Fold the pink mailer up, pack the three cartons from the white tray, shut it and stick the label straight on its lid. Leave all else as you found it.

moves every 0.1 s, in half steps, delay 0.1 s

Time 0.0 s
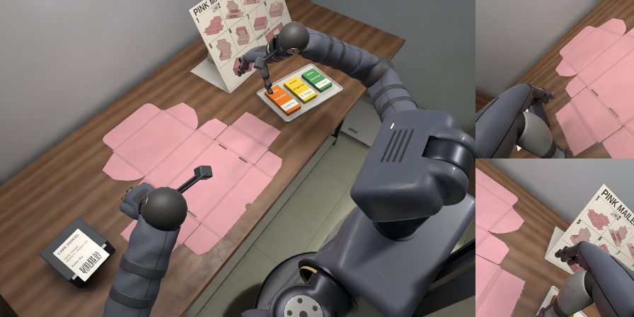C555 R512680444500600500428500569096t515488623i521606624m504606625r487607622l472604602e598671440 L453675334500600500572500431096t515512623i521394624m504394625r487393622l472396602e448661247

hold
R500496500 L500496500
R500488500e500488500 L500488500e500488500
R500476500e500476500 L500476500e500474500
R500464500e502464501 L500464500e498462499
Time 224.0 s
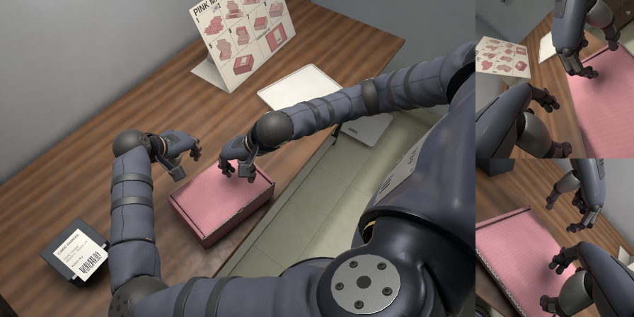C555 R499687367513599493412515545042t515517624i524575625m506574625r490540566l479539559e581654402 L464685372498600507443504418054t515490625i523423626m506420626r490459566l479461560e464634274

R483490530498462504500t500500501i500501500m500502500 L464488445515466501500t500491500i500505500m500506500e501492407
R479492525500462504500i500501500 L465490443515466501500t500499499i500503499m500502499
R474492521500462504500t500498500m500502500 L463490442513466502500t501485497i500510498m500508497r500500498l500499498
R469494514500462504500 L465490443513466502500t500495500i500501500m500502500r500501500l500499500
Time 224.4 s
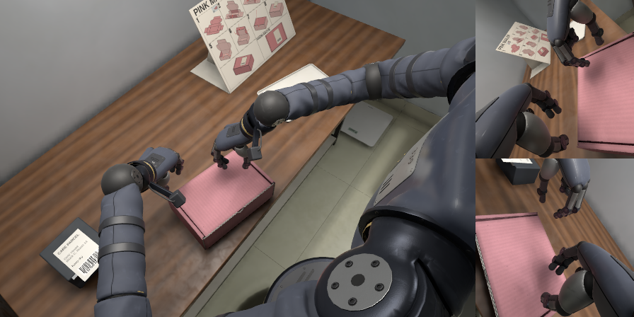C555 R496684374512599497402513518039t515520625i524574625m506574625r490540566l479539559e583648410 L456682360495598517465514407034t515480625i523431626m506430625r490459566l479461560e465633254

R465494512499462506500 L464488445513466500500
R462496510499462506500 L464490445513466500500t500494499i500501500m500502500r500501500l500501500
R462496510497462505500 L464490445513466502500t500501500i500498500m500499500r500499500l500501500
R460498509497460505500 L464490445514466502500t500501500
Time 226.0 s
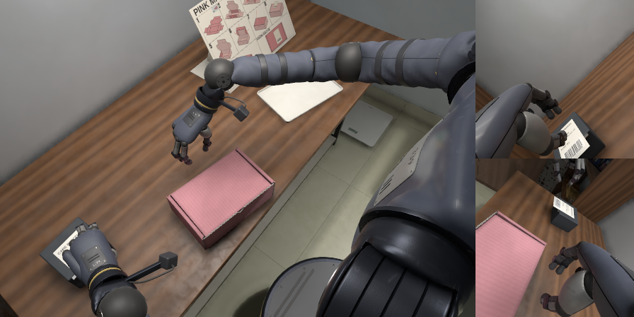C555 R472682380501600500421501439040t515519624i524574625m506574625r490540566l479539559e566636412 L425672313463586534555550433027t515474624i523432625m506432625r490460566l479461559e496638211

L465490448513466502500
L479494465508476502500
L493498488504490502500
L498500499
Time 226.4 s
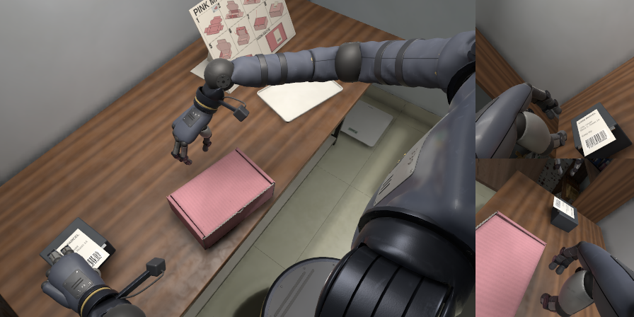C555 R472682380501600500421501439040t515519624i524574625m506574625r490540566l479539559e566636412 L418670303455583533567556451027t515474624i523432625m506432625r490460566l479461559e507647213

hold
hold
hold
hold
R502500501
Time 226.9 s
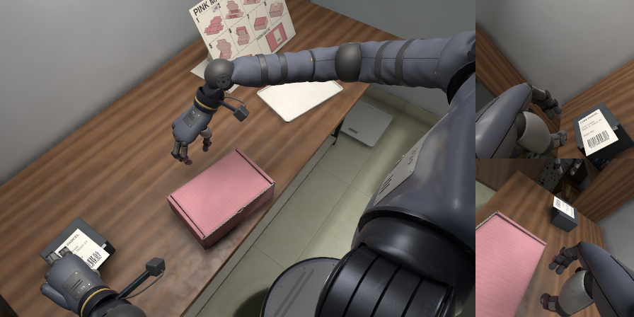C555 R472682380501600500421501439040t515519624i524574625m506574625r490540566l479539559e566636412 L418670303454583532567556452027t515474624i523432625m506432625r490460566l479461559e507648214

L502500501
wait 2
L510520503509506509500
L519542502519512520500
L527554500523510527500
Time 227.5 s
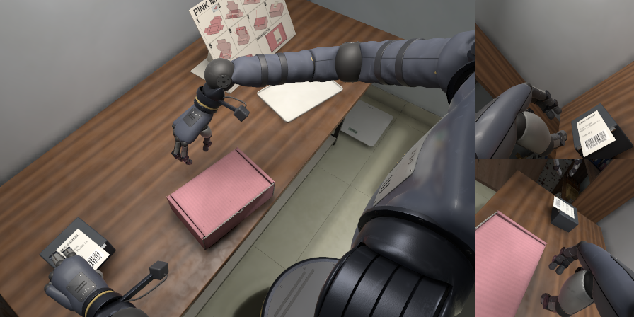C555 R472682380501600500421501439040t515519624i524574625m506574625r490540566l479539559e566636412 L419673303452579537564561453027t515474624i523432625m506432625r490460566l479461559e509649214

L529554501524506529500
L528558502522500528500
L525562503519492529500
L515564510520490527500
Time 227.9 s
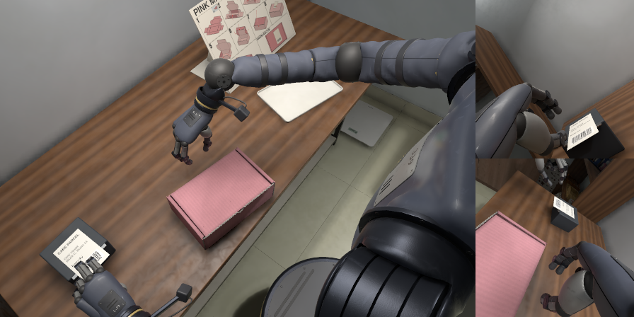C555 R472682380501600501421501439040t515519624i524574625m506574625r490540566l479539559e566636412 L424684304438561550548580463027t515474624i523432625m506432625r490460566l479461559e526660223

L504566515517492524500
L489554519514494518500
L477540520508498511500
L471520519504500506500
